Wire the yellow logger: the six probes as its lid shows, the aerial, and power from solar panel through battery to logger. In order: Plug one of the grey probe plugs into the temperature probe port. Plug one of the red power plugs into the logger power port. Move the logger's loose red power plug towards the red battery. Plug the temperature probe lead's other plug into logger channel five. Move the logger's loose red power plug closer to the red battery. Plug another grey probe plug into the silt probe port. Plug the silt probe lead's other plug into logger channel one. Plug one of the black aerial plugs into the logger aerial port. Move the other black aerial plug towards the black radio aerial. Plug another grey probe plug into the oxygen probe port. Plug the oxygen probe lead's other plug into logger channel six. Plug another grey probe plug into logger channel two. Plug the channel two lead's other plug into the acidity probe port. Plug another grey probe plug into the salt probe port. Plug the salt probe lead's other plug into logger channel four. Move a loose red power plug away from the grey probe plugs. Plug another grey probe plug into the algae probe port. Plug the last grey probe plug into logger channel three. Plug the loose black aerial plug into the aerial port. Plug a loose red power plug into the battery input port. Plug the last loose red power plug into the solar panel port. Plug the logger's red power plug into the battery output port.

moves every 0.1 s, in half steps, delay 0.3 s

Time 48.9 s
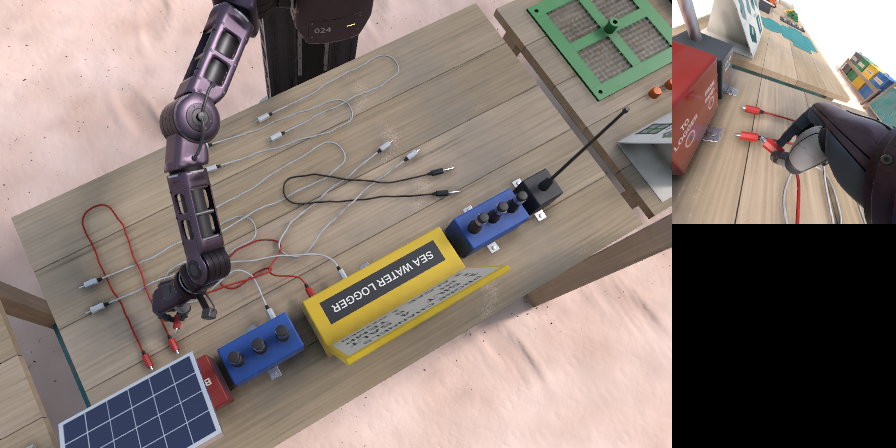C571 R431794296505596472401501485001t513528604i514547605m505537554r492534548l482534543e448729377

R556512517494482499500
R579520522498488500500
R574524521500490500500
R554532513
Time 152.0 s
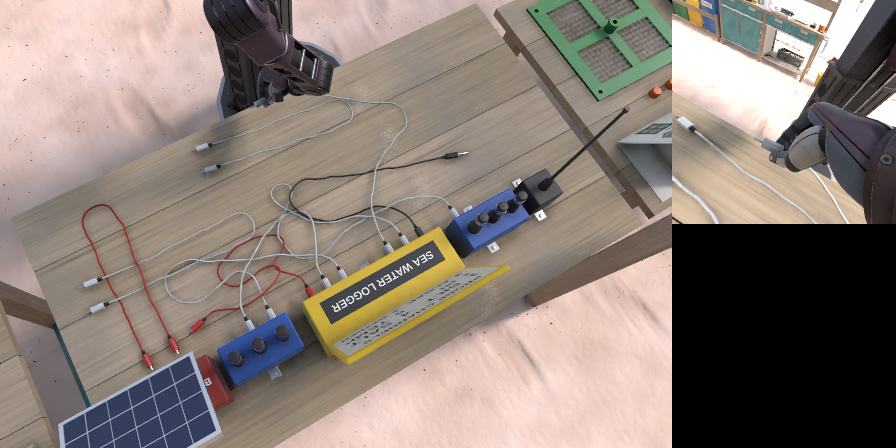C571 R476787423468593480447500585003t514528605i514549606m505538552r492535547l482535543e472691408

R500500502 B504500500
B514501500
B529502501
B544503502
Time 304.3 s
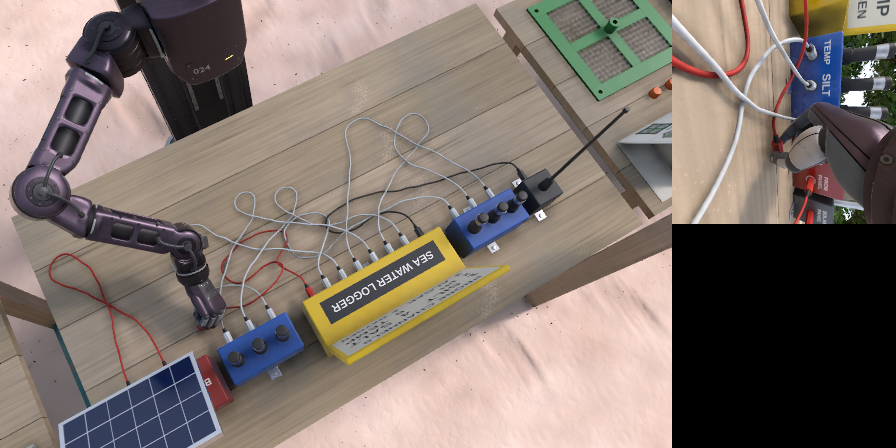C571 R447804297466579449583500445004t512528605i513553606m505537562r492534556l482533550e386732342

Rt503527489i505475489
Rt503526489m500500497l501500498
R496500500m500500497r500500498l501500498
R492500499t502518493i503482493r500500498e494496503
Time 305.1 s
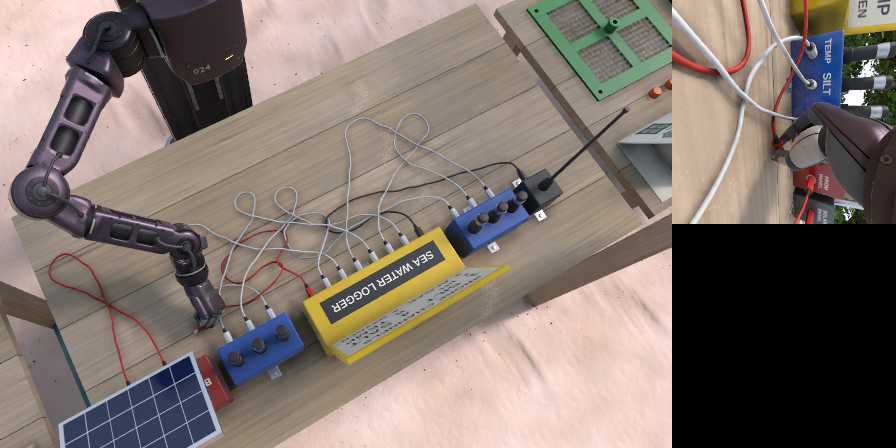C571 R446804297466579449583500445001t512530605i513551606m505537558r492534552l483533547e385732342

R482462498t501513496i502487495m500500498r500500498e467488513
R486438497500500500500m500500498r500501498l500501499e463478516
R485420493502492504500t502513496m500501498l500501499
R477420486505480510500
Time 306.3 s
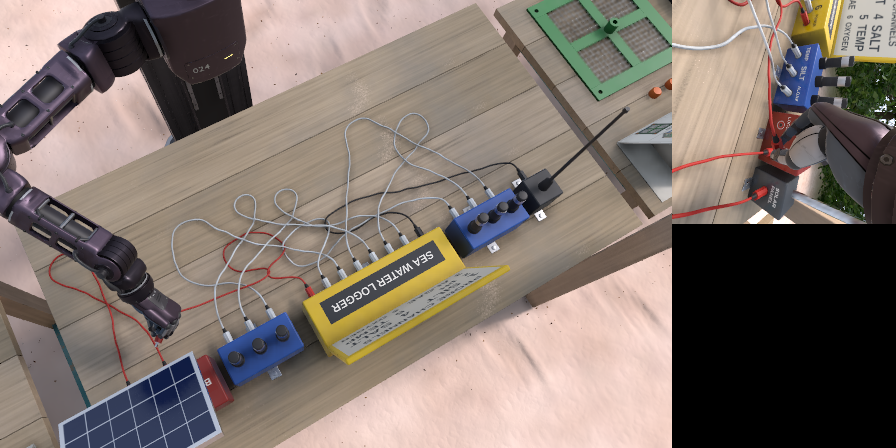C571 R429783288478578441598518488002t513531605i513551606m506538553r491535547l482535543e366720352

R550518513507442473500t502524489
R550516499506456479500t502523490
R543516486505474487500t501517493i503480492
R528514481501488494500t501514495i503484494
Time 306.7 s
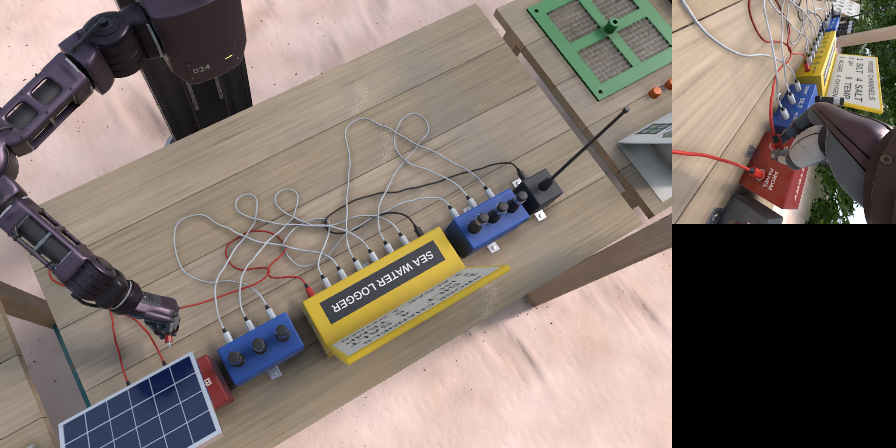C571 R434783289510579439595511529001t513531604i514551606m506538553r492536547l482535542e365727353

R517510484500496498500t501511496i503486495
R507504491
hold
Ri501487496
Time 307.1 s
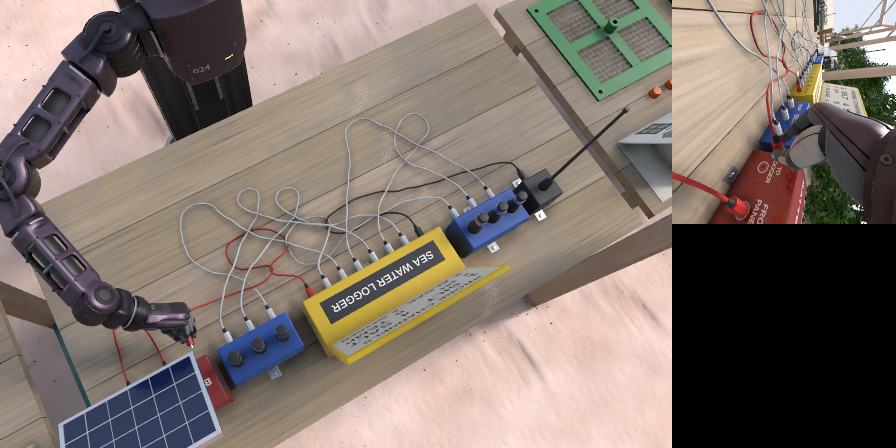C571 R442787287530579446587500549001t512531605i513551606m506538552r492536547l482535542e372733348

hold
hold
hold
R498514498
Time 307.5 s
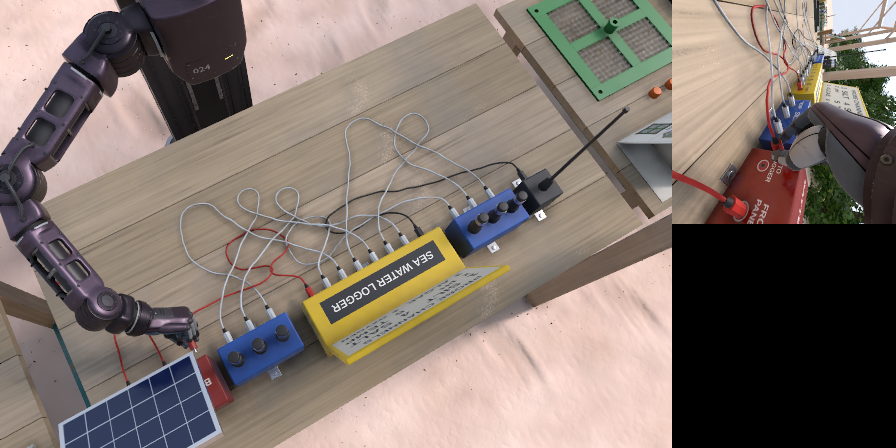C571 R443788285530579446587500549002t512530605i514551606m506538552r492536547l482535542e374734347

R495530492502498502500
R495540488504496502500
R495538486502496502500
R499524488
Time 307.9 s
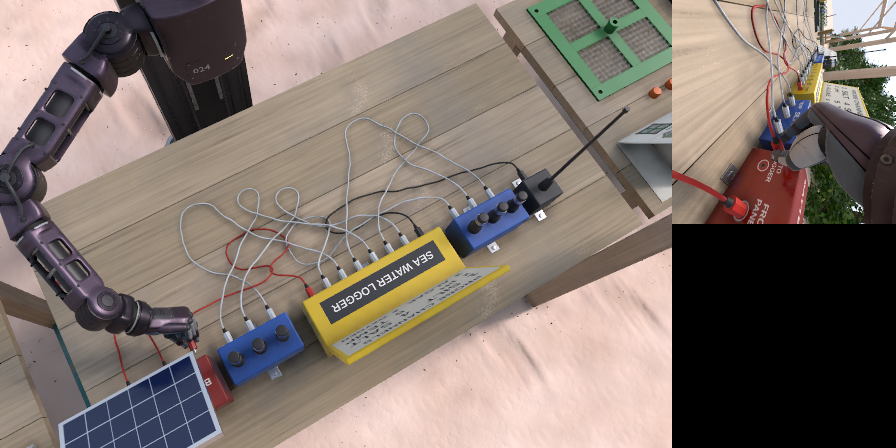C571 R443788285530579446587500549002t512530605i513551606m506538552r492536547l482535542e374734347

R503510490
R507500489500500500500
R509498489
hold
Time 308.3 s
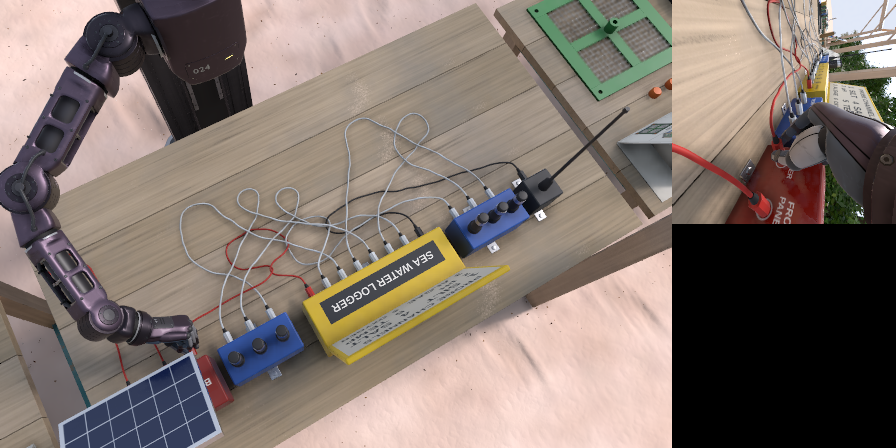C571 R442796282531580448586500551002t512530605i513551606m506538552r492536547l482535542e378738346

hold
Rt502515495i503484494
Rt502517494i503482493
Rt502515495i502484494
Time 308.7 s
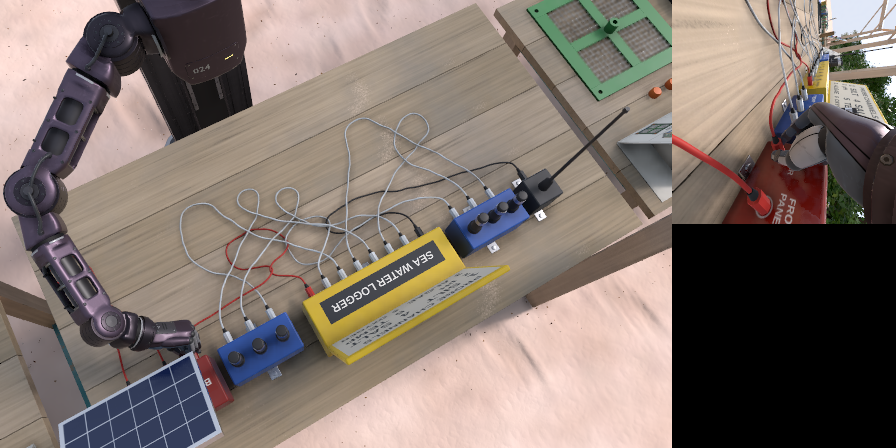C571 R443796280531580448586500551002t512530605i513551606m506538552r492536547l482535542e381739344

R502498498t502518494i502481493
R503498494t503523491i504477490
R505498487t504527488i506473487
R506498483t504529485i507469484
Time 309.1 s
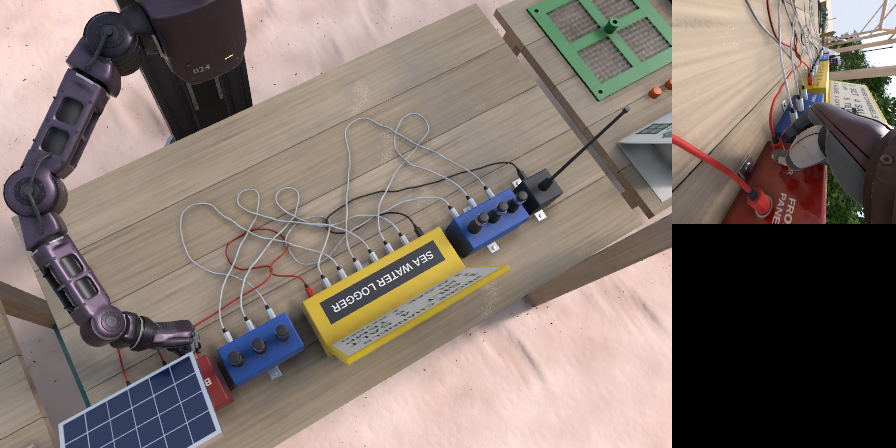C571 R443796280531580448586500551002t512530605i513551606m506538552r492536547l482535542e381739344

R508498479t504532482i507466480
R508498475t504535479i508463477
R506500477t504535478i509462475
hold
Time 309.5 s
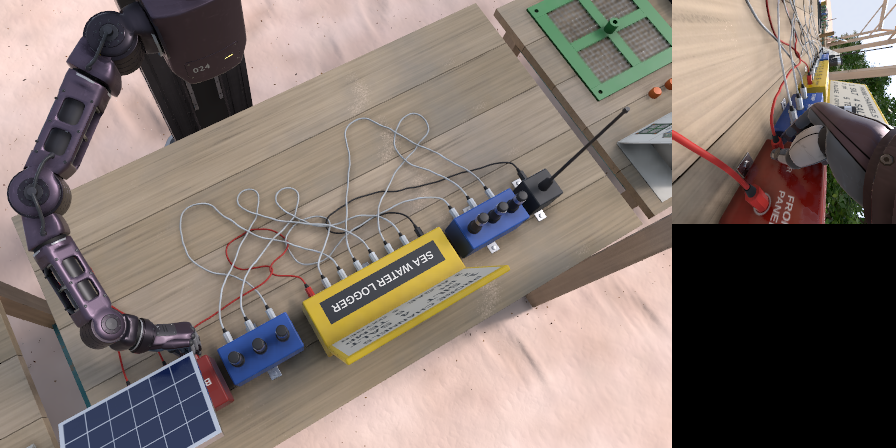C571 R443796279531580449586500551001t513532605i513551606m506538552r492536547l482535542e383740344

Rt503534478
hold
hold
R504498496500502500500t500518492i503477491
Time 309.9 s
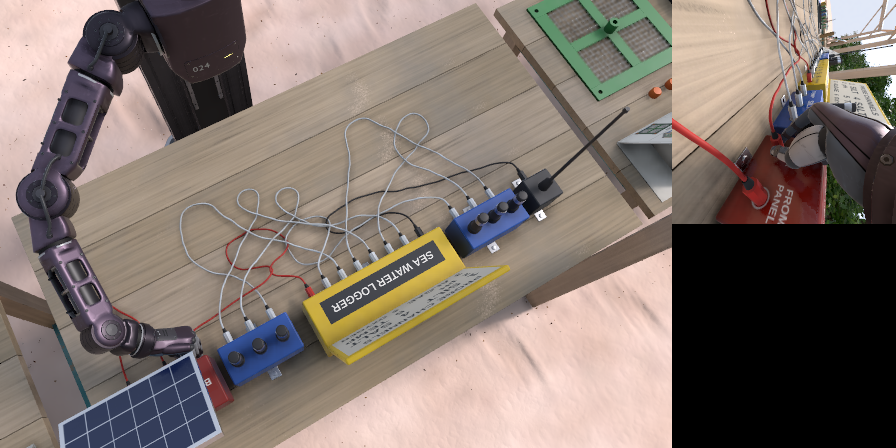C571 R443796277531580449586500552000t516535603i513554606m506538552r492536547l482535542e386741343

R498498504500500500500t499500500i500499500
R498500504t500498500i500502500
R498498504t500496500i499504500
R499490506t499489500i499507499m500499502r500500501l500500501
R497478510t498487501m500500505r500500503l500498504
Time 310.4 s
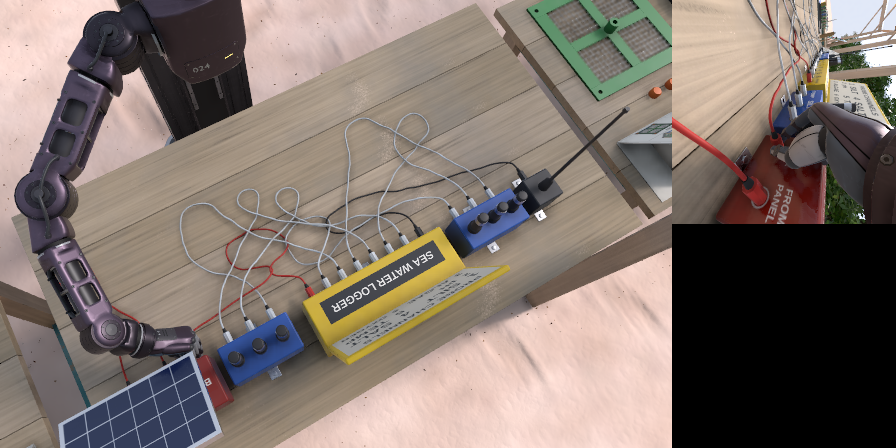C571 R443795277531580449586500552000t516534604i514555606m506538552r492536547l482535542e385740343

R490458523t497491500i499501499m500500505r500499503l500499503
R483440536t498492500i500501499m500500505r500498505l501498505
R471430555t499483500i500512500m500500504r500499503
R463428570t499473501i500524500m500499504r500500503l501499503
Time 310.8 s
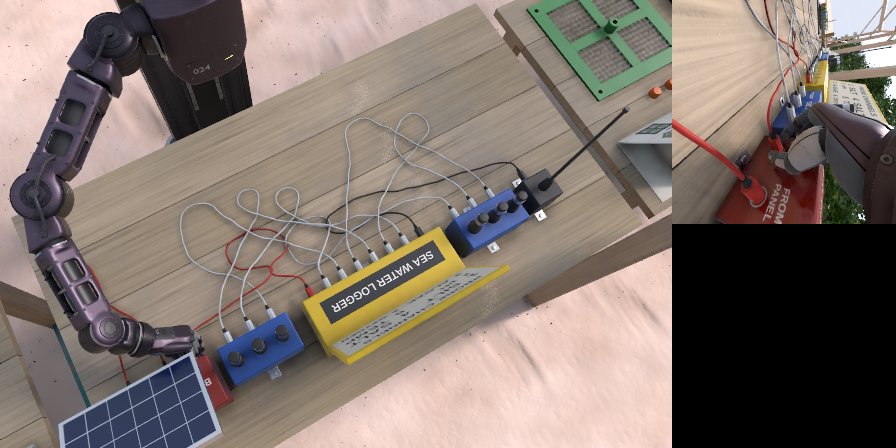C571 R443794278531580449586500552012t515525604i513562606m506537554r492536548l482535544e383739343

R454430585t499473499i500525498m500499503r500500502
R451432593l500500501
R451436593r500500501l500500501
R454442587i500503499r500500501
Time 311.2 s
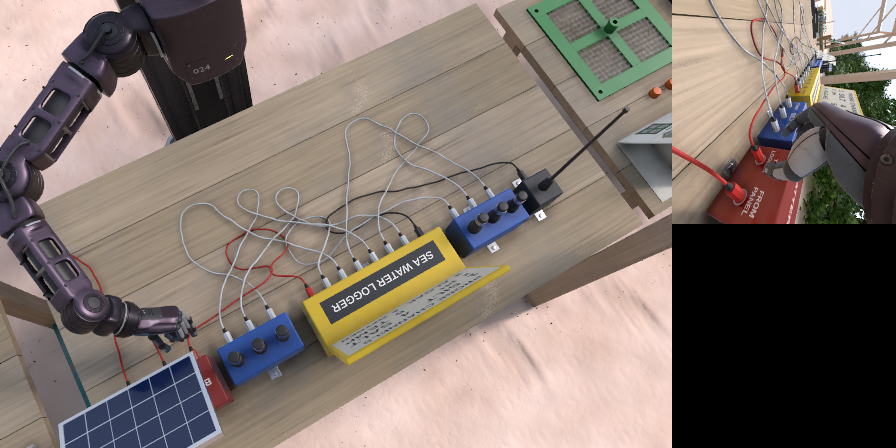C571 R438782287531580448586500551036t513507605i513574606m506537560r492535553l482533548e370732350

R465456568502500500500
R475470547r500499501
R488484523
hold
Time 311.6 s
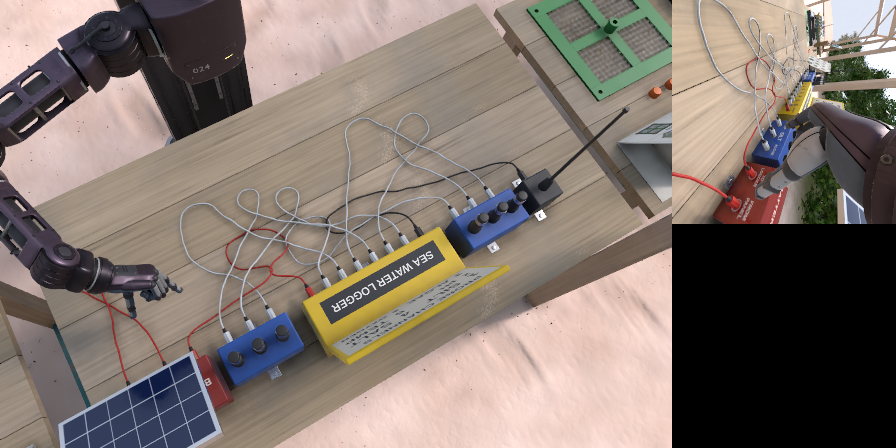C571 R428769304531580448586500551059t512490603i513586605m506536562r492535554l482532550e354728363

hold
hold
R502500502
hold
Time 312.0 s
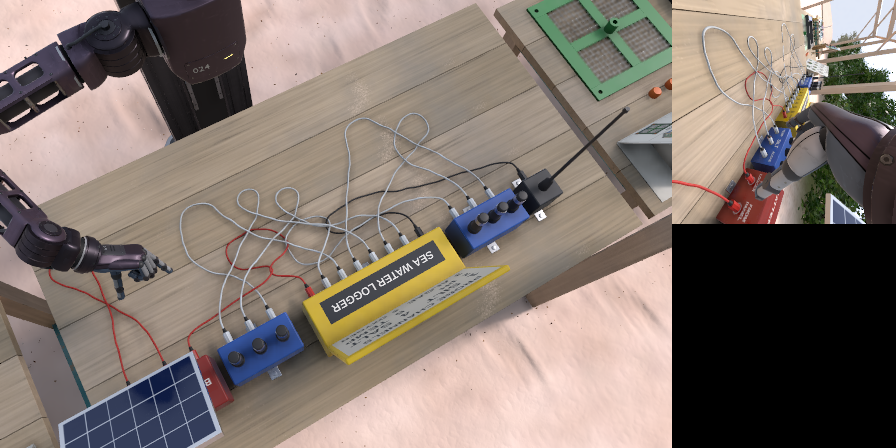C571 R425765310531580449586500551060t512489603i513588604m506536562r492534555l482532550e349728368

R502500502
hold
hold
R502500502
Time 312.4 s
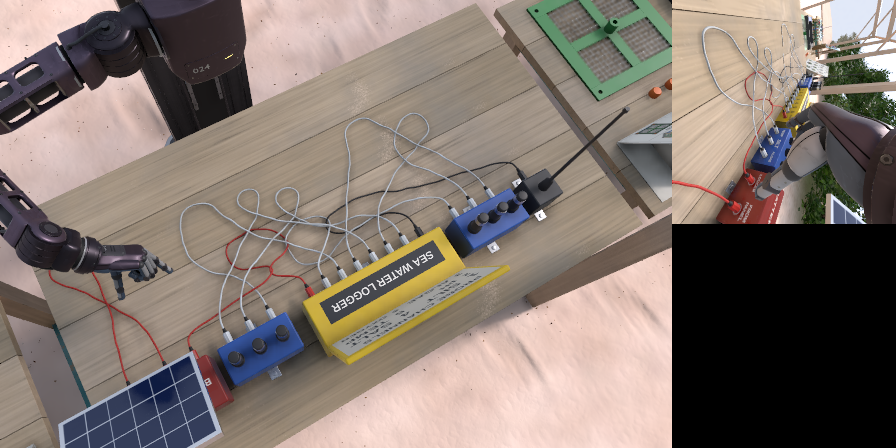C571 R425765310531580449586500551060t512489603i513588604m506536562r492534555l482532550e349728368

hold
hold
hold
hold
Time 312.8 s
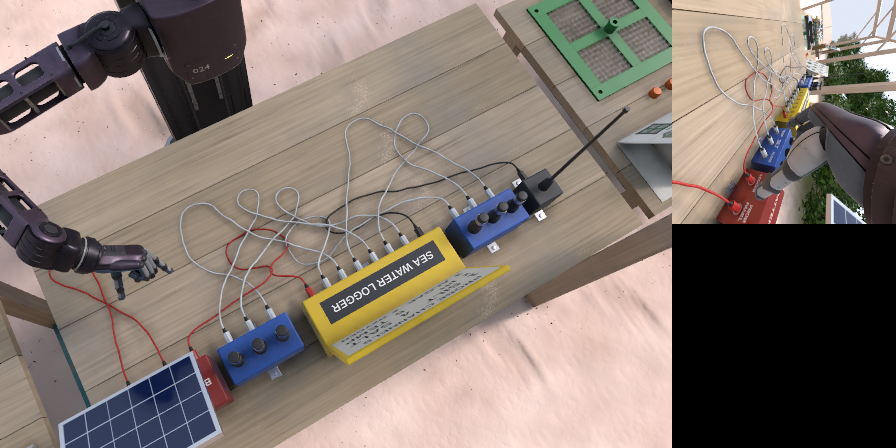C571 R425766310531580449586500551060t512489603i513588604m506536562r492534555l482532550e349728368

done
